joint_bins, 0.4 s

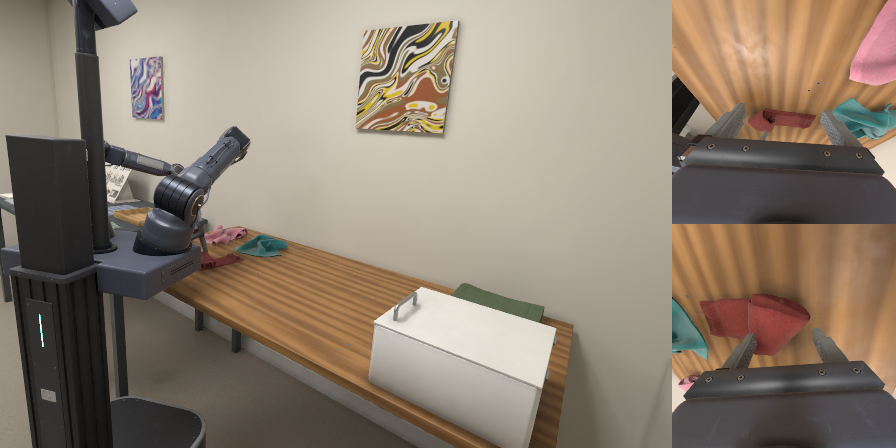R joints -7 62 25 127 -103 55 58, 351 -67 57, 29 -14 -95, -85 42 -32, 82. L joints 24 66 51 77 -45 69 -83, 527 82 141, -19 -38 -91, 89 -45 0, 110. Torso joints 593. Base. Camera -897 -864 550, 96 18 -23, 21 -98 8

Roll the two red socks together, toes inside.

128 142 120 123 112 130 139 185 128 128 128 128 128 128 128 255 128 128 128 128
